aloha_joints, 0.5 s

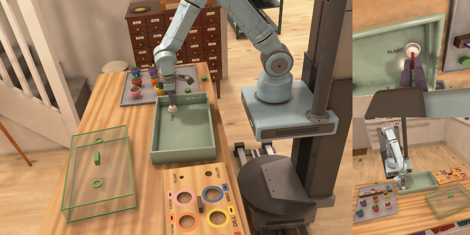R joints 5 31 14 115 -23 41 7, 510 46 75, 0 0 -100, 0 -100 0, 6. Torso joints 468. Base. Camera 433 1175 760, 5 -82 -57, -99 2 -11
[0.084, 0.534, 0.242, 2.012, -0.399, 0.717, 0.120, 0.09, 0.468, 0.000, 0.000, 0.000]

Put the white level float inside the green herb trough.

[0.082, 0.538, 0.240, 2.014, -0.399, 0.711, 0.123, 0.30, 0.468, 0.000, 0.000, 0.000]
